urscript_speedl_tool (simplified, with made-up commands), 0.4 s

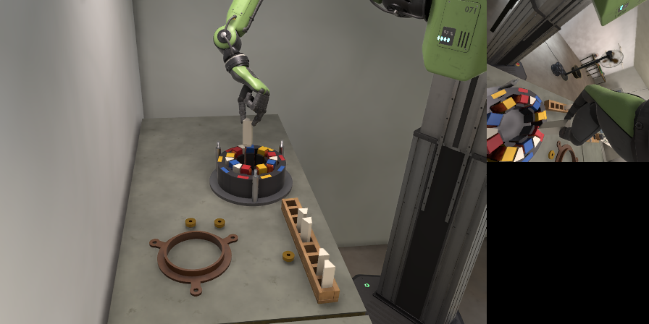R 26 513 1104, -19 89 -41, 89 -2 -45, 7, tips 15 31 124, 16 61 125, 7 45 63, -10 44 56. Base. Camera 725, 1 50 86, 100 -2 0

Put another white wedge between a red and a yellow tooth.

speedl(in_tool([0.038, -0.129, -0.031, 0.04, 0.00, 0.09]), a=5)
rq_move(255)
set_thumb([0.000, 0.000, 0.000])
set_index([0.000, 0.000, 0.000])
set_middle([0.000, 0.000, 0.000])
set_ring([0.000, 0.000, 0.000])
set_base([0.000, 0.000, 0.000])
